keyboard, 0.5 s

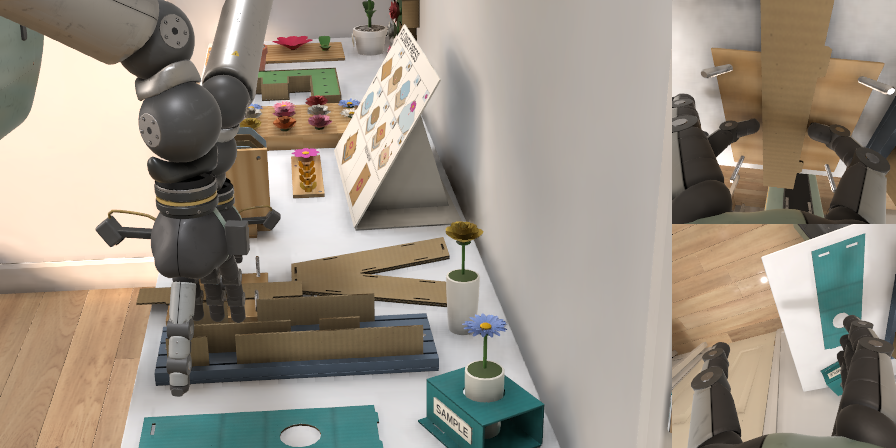R -155 546 1003, 0 100 0, 15 0 99, 126, tips 0 -75 145, 23 74 147, 0 74 147, -23 74 147. L -198 755 1544, -1 100 6, 5 6 -100, 51, tips 0 35 130, 23 -97 134, 0 -34 133, -23 -95 135. Camera 771, -1 39 92, 100 3 0

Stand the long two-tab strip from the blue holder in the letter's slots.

L> d1 r21 thumb 0 0 1 index 0 -1 -1 ring 0 -2 -1
